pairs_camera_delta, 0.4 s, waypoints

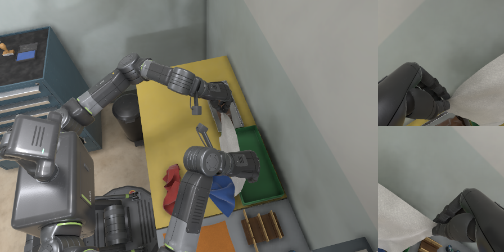R 172 132 758, 23 47 85, 95 -30 -9, 0, tips 15 40 126, 21 53 126, 3 49 127, -12 47 122, -28 49 109. L 123 -61 888, 23 47 85, -95 30 9, 0, tips 15 -40 125, 22 -52 126, 4 -51 125, -12 -47 121, -27 -48 110. Base. Camera 1037, -6 -51 -86

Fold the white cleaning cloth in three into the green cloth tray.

R: position x=+0 y=+0 z=+0 thumb thumb_x=+2 thumb_y=+23 thumb_z=-8 index index_x=-1 index_y=-11 index_z=-4 middle middle_x=+1 middle_y=-6 middle_z=-3 ring ring_x=+0 ring_y=+1 ring_z=-1 little little_x=+0 little_y=+0 little_z=+0 | L: position x=+0 y=+0 z=+0 thumb thumb_x=+2 thumb_y=-18 thumb_z=-7 index index_x=-1 index_y=+10 index_z=-4 middle middle_x=+0 middle_y=+4 middle_z=-2 ring ring_x=+0 ring_y=-1 ring_z=+0 little little_x=+0 little_y=+0 little_z=+0 | base forward=+0 left=+0 turn_left=+0.0
